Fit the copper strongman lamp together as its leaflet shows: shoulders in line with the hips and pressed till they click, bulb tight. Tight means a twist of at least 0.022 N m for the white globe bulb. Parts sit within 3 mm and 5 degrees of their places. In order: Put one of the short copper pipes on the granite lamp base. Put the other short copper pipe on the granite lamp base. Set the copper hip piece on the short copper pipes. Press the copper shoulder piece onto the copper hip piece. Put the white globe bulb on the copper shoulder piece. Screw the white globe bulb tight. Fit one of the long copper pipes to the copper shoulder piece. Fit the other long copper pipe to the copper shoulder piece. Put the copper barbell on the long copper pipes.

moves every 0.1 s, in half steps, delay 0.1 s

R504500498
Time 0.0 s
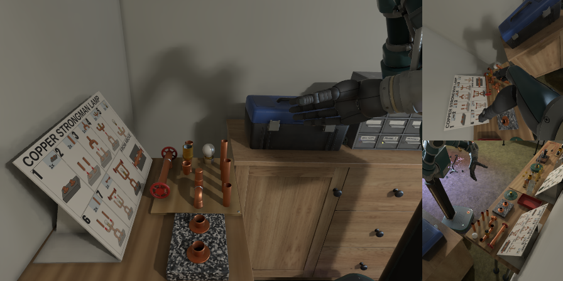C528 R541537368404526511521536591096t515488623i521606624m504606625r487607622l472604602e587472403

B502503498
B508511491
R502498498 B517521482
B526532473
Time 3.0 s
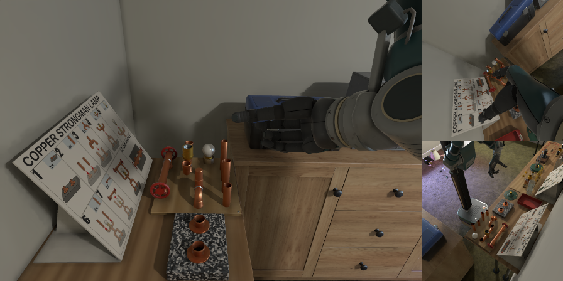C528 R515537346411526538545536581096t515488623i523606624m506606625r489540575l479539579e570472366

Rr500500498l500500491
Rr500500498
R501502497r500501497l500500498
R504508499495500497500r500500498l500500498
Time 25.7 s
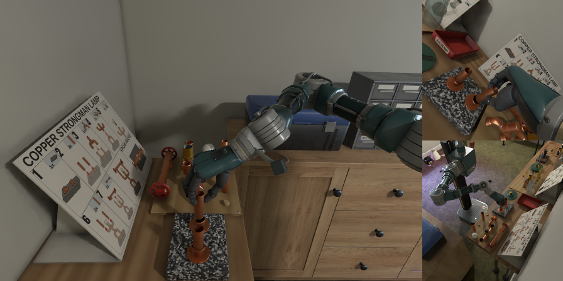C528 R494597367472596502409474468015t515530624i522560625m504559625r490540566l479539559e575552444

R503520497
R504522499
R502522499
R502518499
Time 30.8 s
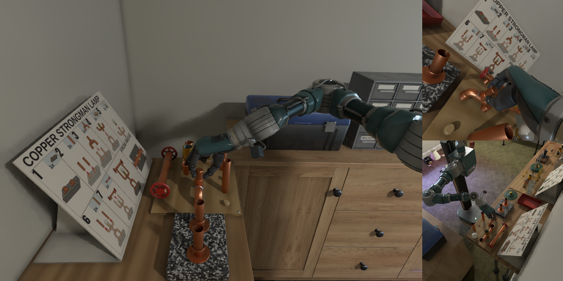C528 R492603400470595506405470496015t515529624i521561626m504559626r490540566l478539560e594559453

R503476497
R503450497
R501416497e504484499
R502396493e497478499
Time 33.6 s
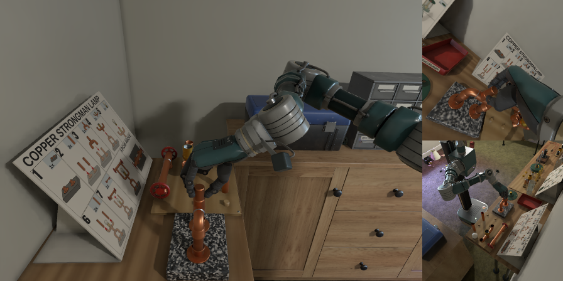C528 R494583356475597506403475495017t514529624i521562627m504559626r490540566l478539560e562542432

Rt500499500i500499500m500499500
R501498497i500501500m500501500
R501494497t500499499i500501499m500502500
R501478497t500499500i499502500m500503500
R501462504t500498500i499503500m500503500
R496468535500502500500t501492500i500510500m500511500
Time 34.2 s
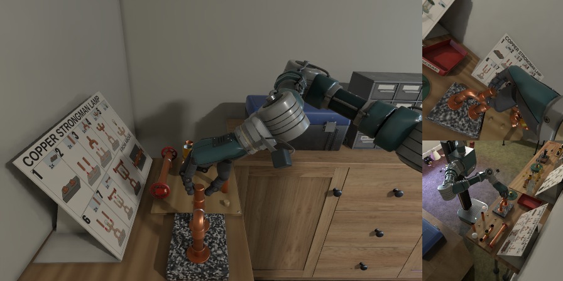C528 R494581356475597506403475495020t514527624i520564626m504562626r490540566l478539560e562542432

R490488568497506499500t501487500i502514499m501515499e542512539
R484510595497508497500t501487500i503513499m502515499e557522553
R482520602497506497500t501493501m502509500
R483524604497506497500t500498500i502503500
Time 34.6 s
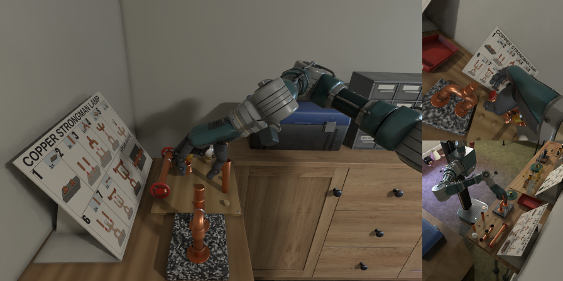C528 R492579371477597506403477500048t515514624i522578625m505577625r490540566l478539560e569543439

R483526604497506497500t500501500
R483526604497508497500t500501500
R483526604497508497500
R483524604499508498500
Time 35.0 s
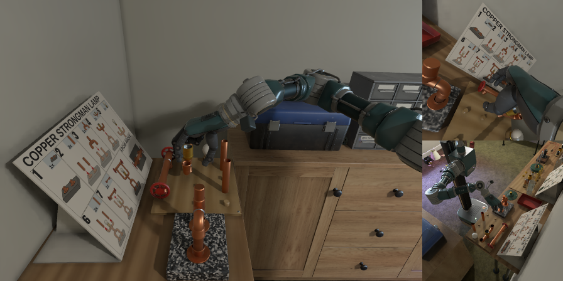C528 R487586395480598504402480505050t515514624i524580626m506579626r490540566l478539560e583552448

R481524605499506498500
R483524604497506499500
R483524604497508497500
R484522600497508497500
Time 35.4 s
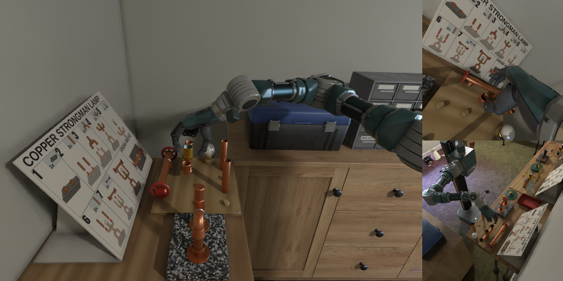C528 R484590414481598503402481509050t515514624i524580626m506579626r490540566l478539560e589555451

R484520589497506499500
R490516568498504501500e513500502
R493510544500504500500
R498502520
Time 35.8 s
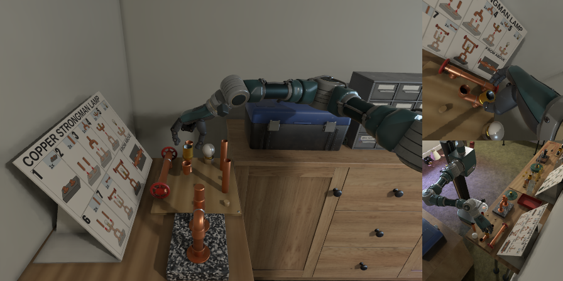C528 R481594431483599502402483513050t515514624i524580626m506579626r490540566l478539560e592557453

hold
R502498499
hold
hold
R505516496t500505500i500495500m500495500
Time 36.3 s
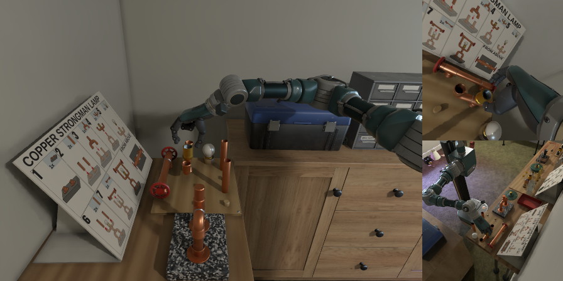C528 R481595433483599503402483514050t515514624i524580626m506579626r490540566l478539560e593556453

R510532497t501513498i500494499m500494498r500500499l500500499
R508540499t500502500i500498500m500498500
R506532498t500505499i500497499m500496499
R503520497t500497501i500500501m500500501l501500500
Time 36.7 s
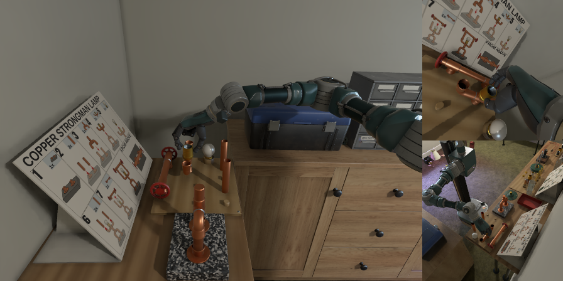C528 R482601433483599503402483514039t515521624i524575625m506575625r490540566l478539559e594557453

Ri500499500r500500501
hold
Rt500499500
hold
Rt501514500i498490501m498487500
Rm498488501
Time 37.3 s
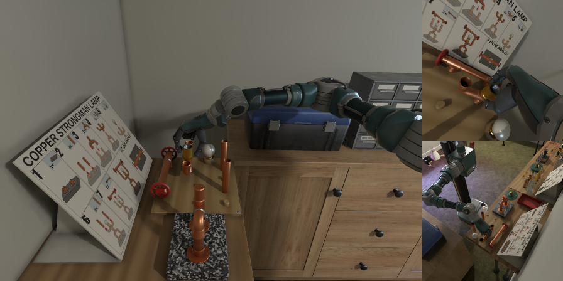C528 R482603432483599503402483514039t515520624i524574625m506574625r490540566l479539559e594558453

Ri498490501m499487500
Rt501515498i498488499m500486497
Rt502522496i498486498m500484496
Rt503530492i499485497
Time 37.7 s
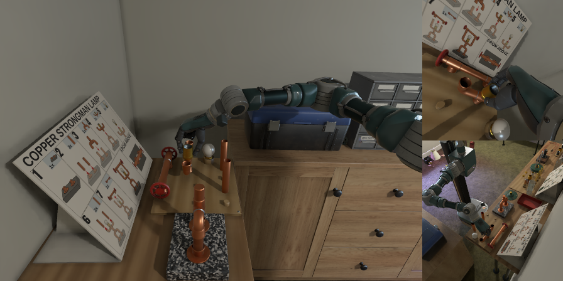C528 R482602432483599503403483514027t516525626i522568628m504565628r490540566l479539559e594558453

Rt504537489i499486497
Rt503538487m502487495
Rt502538487
hold
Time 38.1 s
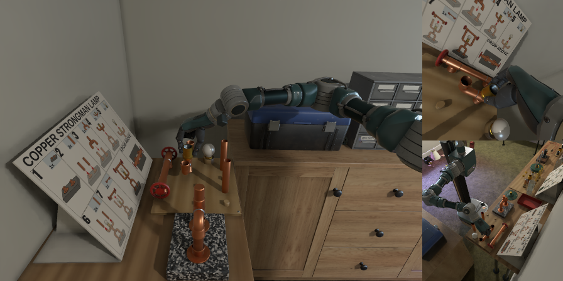C528 R482602432483599503403483514025t517527627i521569628m502564629r490540566l479539559e594558453

hold
R501482497
R501458496
R500424487
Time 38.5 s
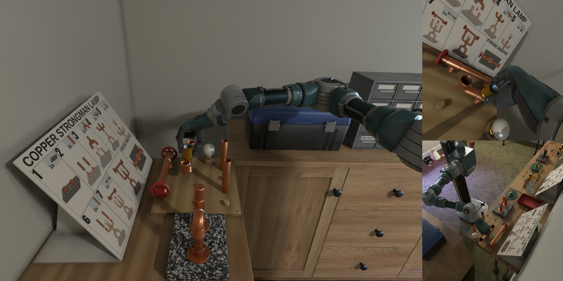C528 R482602433484599503402484514025t517528627i521570628m503566629r490540566l479539559e594558453

R507404475
R511404448
R516420426500500500500
R518438406
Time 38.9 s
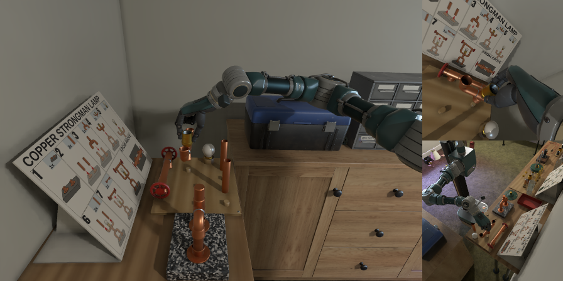C528 R482585428483599503403483514025t517528627i521570628m503566629r490540566l479539559e592555452

R518448400e470468484
R519454395e465468482
R521454395e459470477
R521456395e455466472
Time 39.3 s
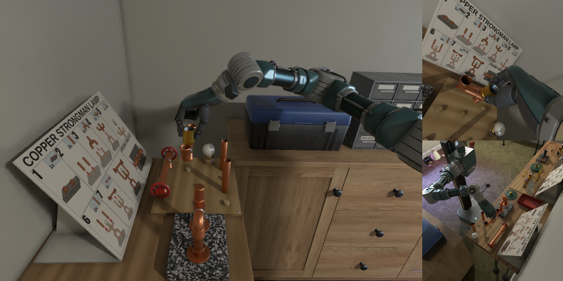C528 R485574408483599503403483514025t517528627i521570628m503566629r490540566l479539559e585549449

R521454395
R521454395
R521456395
R519454395
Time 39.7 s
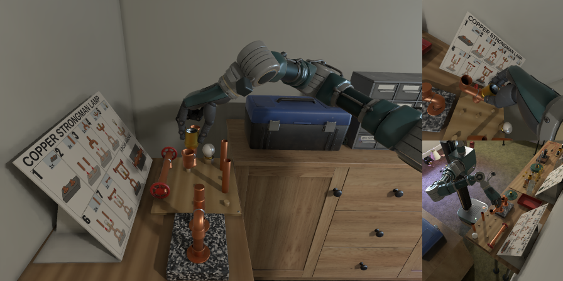C528 R489566387483599503403483514025t517528627i521570628m503566629r490540566l479539559e576542443

R521454397e454452448
R520456399e457450444
R519462408e461456445
R513484431499500498500e470474459
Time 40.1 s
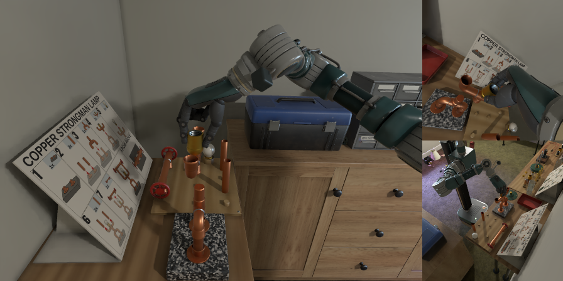C528 R492558367483599503402483514025t517528627i521570628m503566629r490540566l479539559e566533433

R509506457
R505512482
hold
R504498499
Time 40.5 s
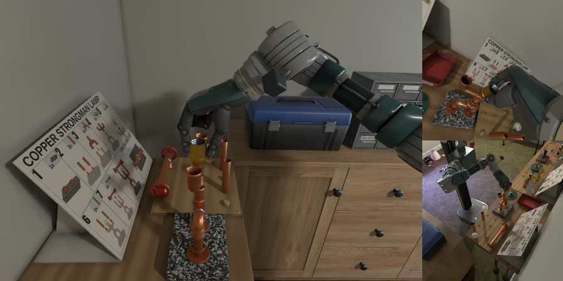C528 R494557357485599503402484515025t517528627i521570628m503566629r490540566l479539559e561529426

hold
hold
R507500496503492501500
R511506494504484501500
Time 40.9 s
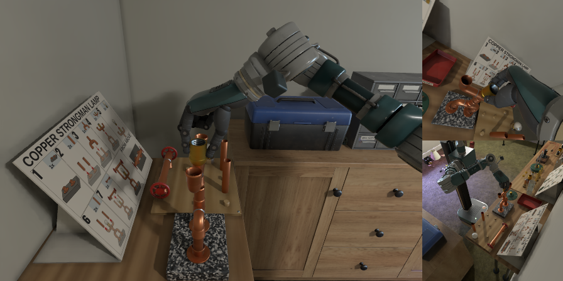C528 R494557357484599503402484515025t517528627i521570628m503566629r490540566l479539559e561529427

R510514497502486499500
R506518498
R503522497
R503520497
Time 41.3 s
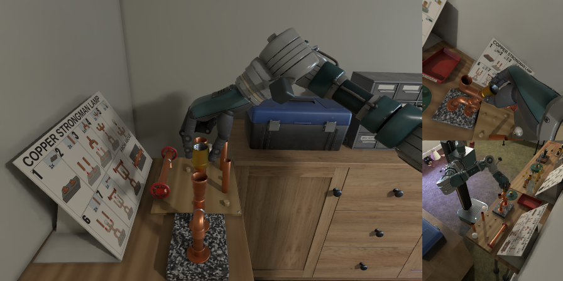C528 R495560357484599503401484507025t517528627i521570628m503566629r490540566l479539559e562531429

R502512499
hold
hold
hold
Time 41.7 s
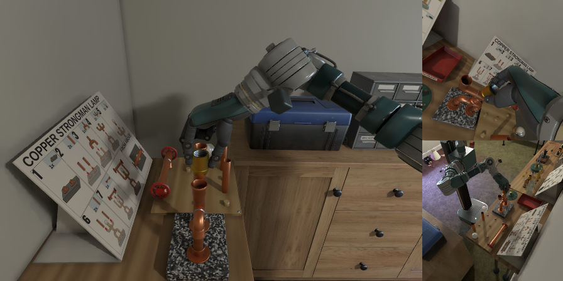C528 R495563356484599503401484507025t517528627i521570628m503566629r490540566l479539559e562533429

R503506497
R503514497
R503522497
R501528497
R501528497
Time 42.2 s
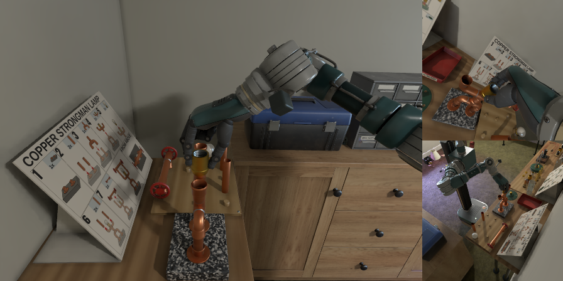C528 R495564356483598502402483507024t517530626i521571629m503567629r490540566l479539559e562534429

hold
hold
hold
hold
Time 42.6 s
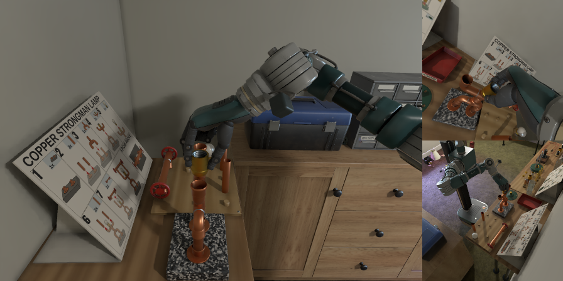C528 R495564356483599502402483507024t517530626i521572629m502567629r490540566l479539559e562534429

R501514497
R501504497
R501494497
R502488499e506490500
R504486499
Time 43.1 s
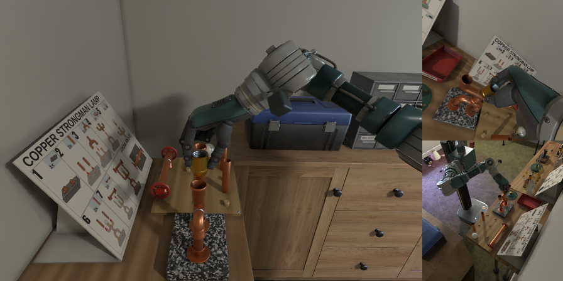C528 R495564356484599503401484507024t517530626i522572629m502567629r490540566l479539559e561533429

R506488498501500502500
R505492496
hold
hold
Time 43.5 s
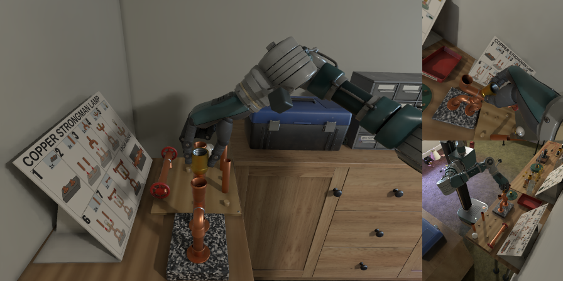C528 R495563356484599503401484507024t517530626i522572629m503567629r490540566l479539559e562532429

hold
R504502499
R504506499
hold
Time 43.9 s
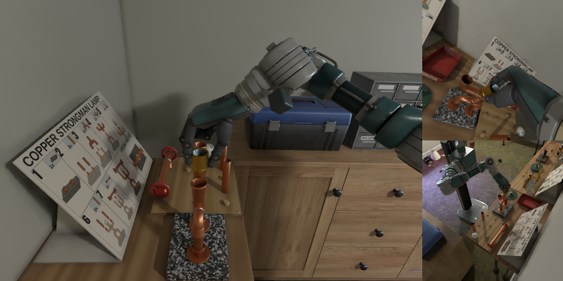C528 R495564356484599503401484507024t517530626i522572629m503567629r490540566l479539559e562532429

R501500497
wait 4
Rt497504499i499486498m501487496
Rt499501500i500495500m501496499
R503496497t500501500i500501500m500501500
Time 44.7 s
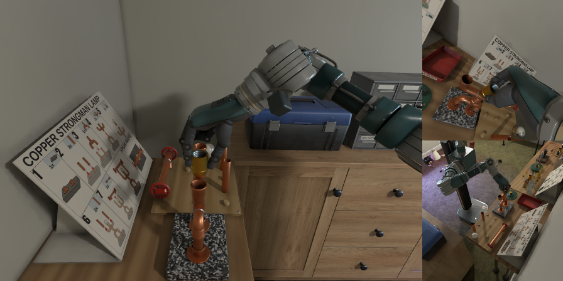C528 R495564356484599503401484507025t517529627i522571629m502567629r490540566l479539559e562533429

Rt501503499i500504500m500504500
Rt500502499i499504499m500504500
R502494499t500500499i499503499m500503499
R504474499t500496499i499503499m500504499
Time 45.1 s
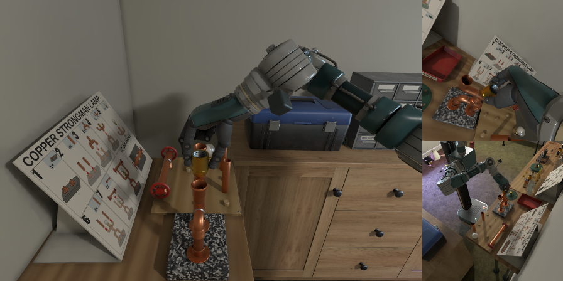C528 R495564356484599503401484507029t517527627i521573629m502569629r490540566l479539559e562532429

R503456501500498500500t499493498i501502498m502505497
R502448518503490497500t498490498i502504498m503508497
R503456541506482494500t498488499i502507498m503511498
R501482563508472491500t499486500i502511499m502513499
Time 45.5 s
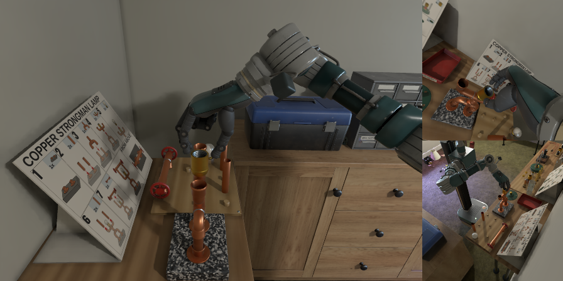C528 R495555359485599504401485502043t516519624i522577626m505577626r490540566l479539559e564531430

R502512573509466489500m501508500
R502528577510462486500t500495500i501504500e544538551
R502528579510462486500
R502528577511462488500
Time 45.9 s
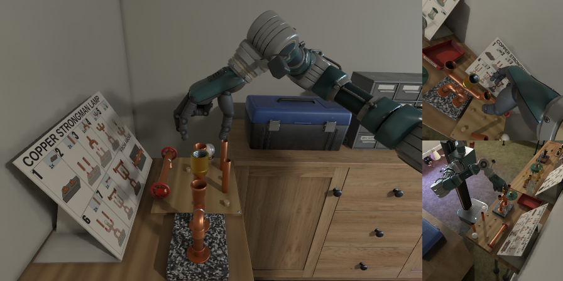C528 R496557372492599507402493481064t515507625i524586625m506587626r490540566l479539559e570536438

R502530577511464488500
R502530577511464488500
R502528579510462486500
R504530578510462486500
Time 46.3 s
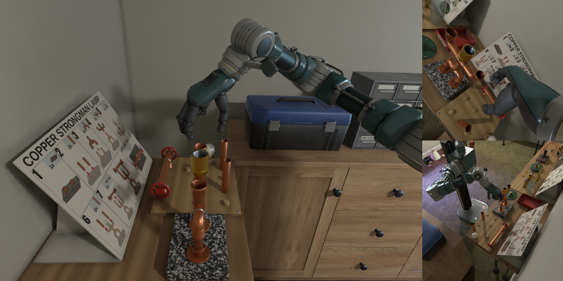C528 R496563388498599512410504457064t515508625i524586625m506587626r490540566l479539559e577543444

R504528577511462488500
R504528577511462488500
R502528577511462488500e503506503
R502530577510464486500e503504501
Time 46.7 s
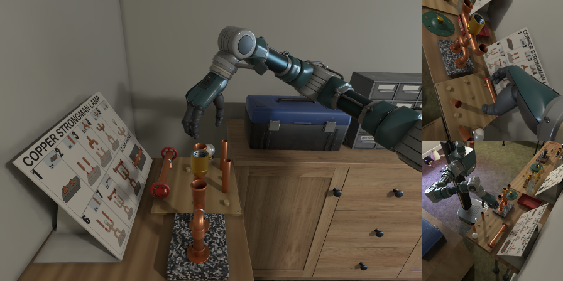C528 R496569405503598519425515435064t515508625i524586625m506587626r490540566l479539559e580547446

R504528577511464488500e500502500
R504530577511462488500
R504528578511462488500
R504528577510462486500
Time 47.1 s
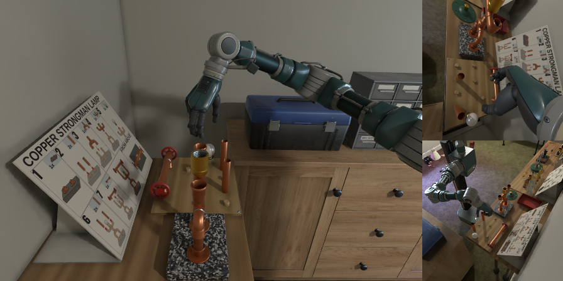C528 R497576424506596528449527418064t515508625i524586625m506587626r490540566l479539559e579548446

R504530577510462486500
R504538577511462488500
R505548574511464488500
R504566560510470491500
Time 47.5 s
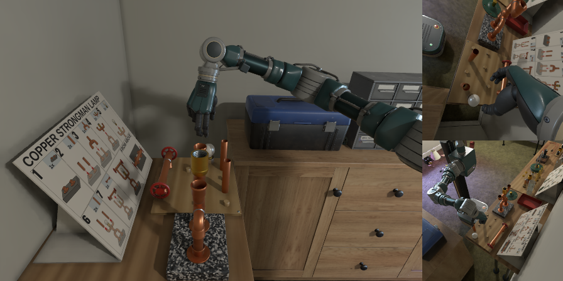C528 R497582438506594535472535411064t515508625i524586625m506587626r490540566l479539559e576548444

R503580543508478493500
R504574524505488496500e500514500
R503552510e498510501
R502524499
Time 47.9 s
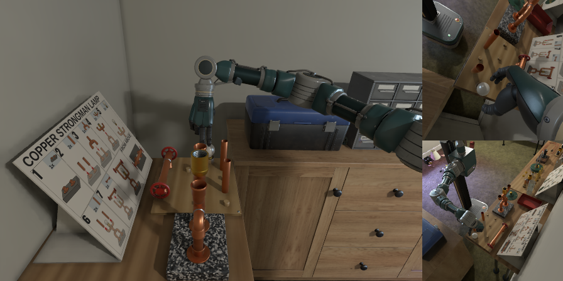C528 R497598448506591540489541409064t515508625i524586625m506587626r490540566l479539559e574552444

R503508497
hold
hold
hold
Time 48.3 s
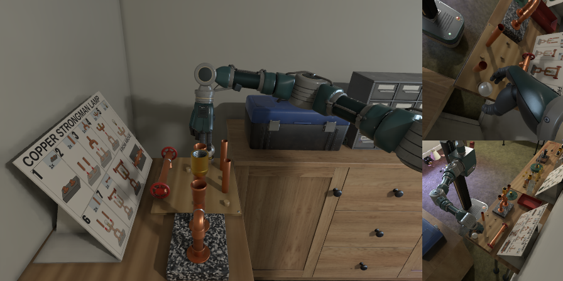C528 R497600448505591540489541409064t515508625i524586625m506587626r490540566l479539559e574553444

R504510499t500505500i500495500m500495500
R506524498501500502500
R506538498t500501500i500499500m500499500
R504540499t500510499i499496500m500495499r500500498l500500499
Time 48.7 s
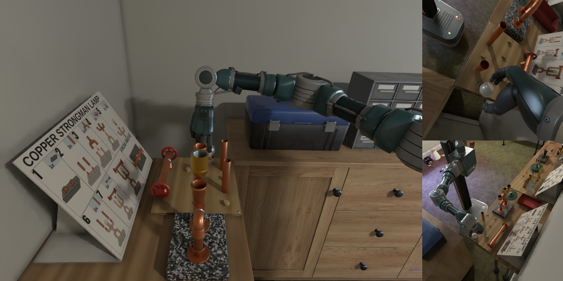C528 R498603448505591541489541409056t515512625i524582625m506583626r490540566l479539559e575554445

R504534499t500501500i500499500m500499500r500500499l500500501
R504526499t500506500i500496500m500495499l500500499
R503514497t500496500i500501500m500501500r500500501l500500501
Ri500501500
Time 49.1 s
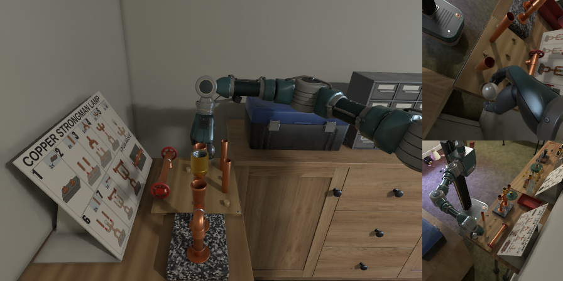C528 R498610449505591541489541409049t515516624i524580626m506580625r490540565l479539559e576556445

hold
hold
hold
Rt501509500i497490500m498490500
hold
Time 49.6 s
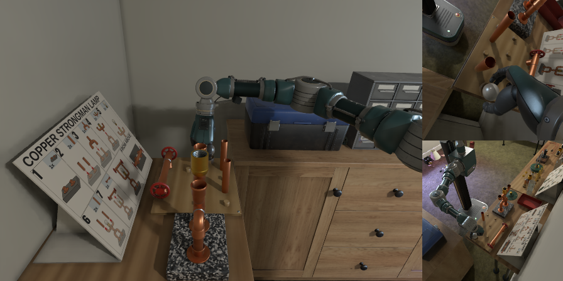C528 R498610448505591540489541409053t515512624i523581625m506581625r490540566l479539560e576556445

Rt501507500i498492500
hold
Rt500504500i500496499
Rt500505500i500494499
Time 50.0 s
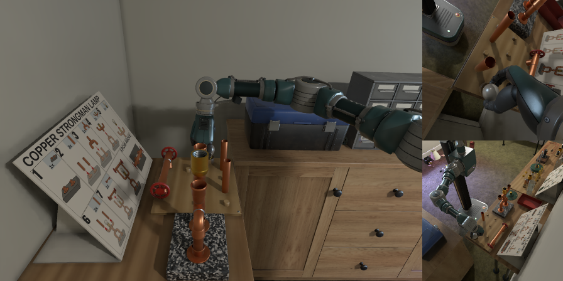C528 R498610448505591540489541409038t516519624i521573626m504572625r490540566l479539560e576556445

Rt501507500i500493499
Rt501509499i500492498
Rt501510499i500492498
Rt501511498i500491498
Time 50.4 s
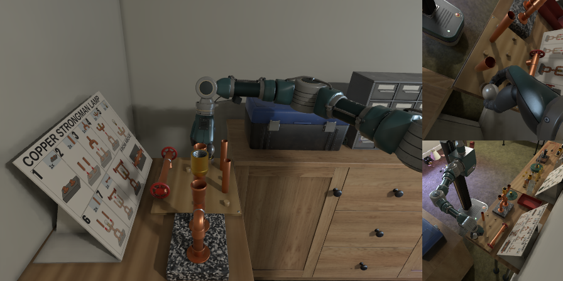C528 R498610448505591540489541409037t516520625i521572625m504572625r490540566l479539560e576556445

hold
hold
R502476499
R503450497
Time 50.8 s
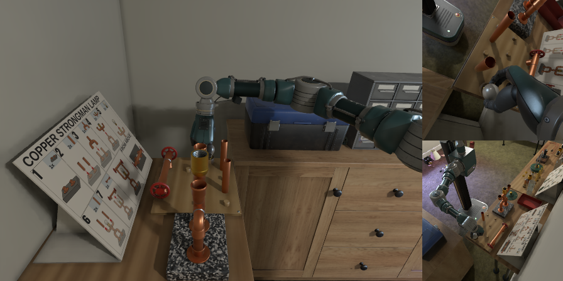C528 R498610448505591540489541409036t516521625i522572625m504572625r490540566l479539560e576556445

R503418491500496500500
R503402478500490500500
R502398455500478500500e481466485
R503408430502466499500e477464482
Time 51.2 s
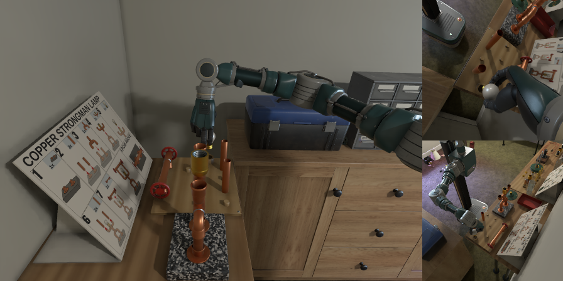C528 R498591445501591540495540409036t516521625i522572625m504572625r490540566l479539560e574551444

R503420411502456499500e474466479
R502432401499452498500e473472475
R503438398499448498500
R503438396500448500500
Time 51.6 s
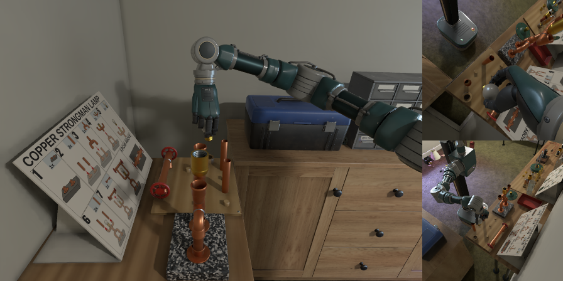C528 R497578428490591540521541411036t516521625i522572625m504572625r490540566l479539560e571546441

R503438396500448500500
R503436396500448500500e463464457
R503438398499448498500e468448452
R503438398499448498500e475434447
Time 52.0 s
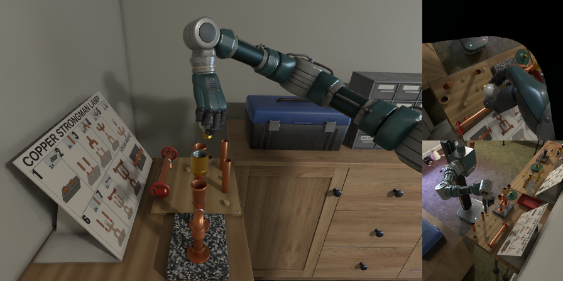C528 R497566407476591534552541425036t516521625i522572625m504572625r490540566l479539560e564540434

R503438398500448500500e479428442
R503436398500448500500e482424432
R503436398500448500500e484426425
R501436399500448500500e481440422
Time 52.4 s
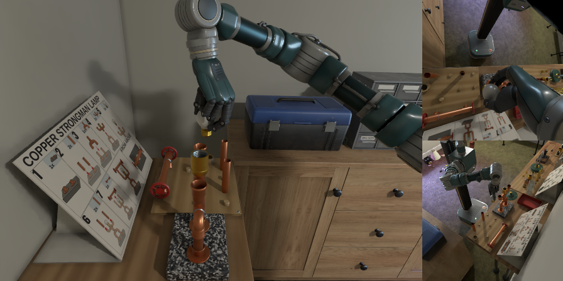C528 R496553387467591523576541449036t516521625i522572625m504572625r490540566l479539560e560525422

R502438401500448500500e482448418
R502442401500448500500e490442409
R502456407500450500500e495448413
R502478415500456500500e494466428
